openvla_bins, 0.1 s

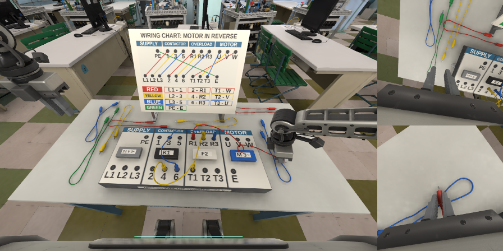R 372 132 508, 40 69 60, -34 72 -60, 12. L -400 -45 405, -1 64 77, 100 0 1, 21. Base. Head 0 50. Camera 496, 0 -64 -77

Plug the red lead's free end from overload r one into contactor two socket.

128 126 126 128 128 128 1 128 128 128 128 128 128 50 128 128 128 128 128
